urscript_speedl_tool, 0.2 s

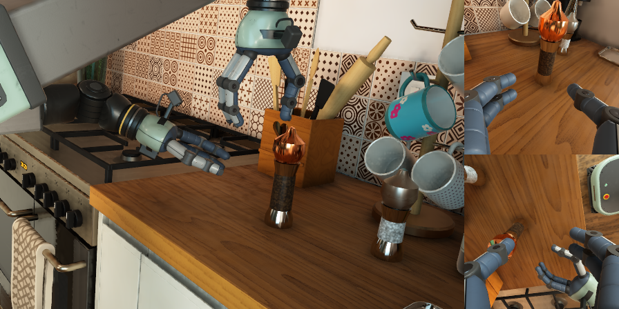R 55 109 700, 7 100 6, -89 9 -46, 71, tips 0 -44 146, 12 44 146, -12 44 146. L -2 223 804, 94 34 -9, -7 -7 -100, 66, tips 0 42 146, 12 -41 146, -12 -41 146. Camera 1225, 3 25 97, 99 -11 0

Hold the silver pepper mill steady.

speedl(in_tool([-0.023, 0.003, 0.000, -0.02, -0.05, -0.47]), a=5) # right
rq_move(111) # right
set_thumb([0.000, 0.000, 0.000]) # right
set_index([0.000, 0.000, 0.000]) # right
set_middle([0.000, 0.000, 0.000]) # right
speedl(in_tool([-0.014, 0.005, 0.087, -0.17, 0.39, 0.22]), a=5) # left
rq_move(122) # left
set_thumb([0.000, 0.000, 0.000]) # left
set_index([0.000, 0.000, 0.000]) # left
set_middle([0.000, 0.000, 0.000]) # left
